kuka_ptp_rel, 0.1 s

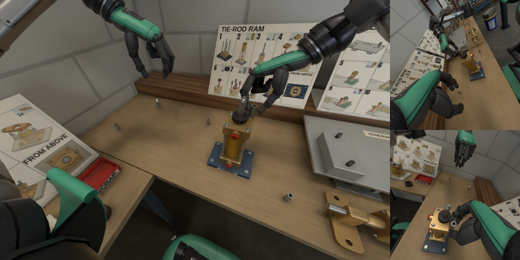R joints 94 29 -65 87 112 -81 -12, 470 19 1047, -32 8 -94, 21 98 1, 16, tips 14 32 124, 24 62 125, 6 63 125, -10 41 59, -22 40 54. L joints 132 77 -93 101 127 -87 -38, 437 289 1122, 1 0 -100, -35 94 -1, 40, tips 15 -20 125, 23 -74 125, 6 -75 126, -10 -41 66, -22 -39 60. Torso joints 205. Base. Head 24 36. Camera 154 35 1255, 63 33 -71, 40 -91 -7

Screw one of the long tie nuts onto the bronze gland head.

R: PTP_REL {A1 0.23, A2 -2.20, A3 0.23, A4 -3.32, A5 0.98, A6 -3.25, A7 -4.53}
R: GRIP(8.6)
R: SET_thumb({thumb_x 0.3, thumb_y 1.4, thumb_z -0.1})
R: SET_middle({middle_x -0.1, middle_y -1.2, middle_z 0.0})
L: PTP_REL {A1 0.02, A2 -0.12, A3 0.01, A4 0.03, A5 -0.03, A6 0.04, A7 0.12}
L: GRIP(39.9)
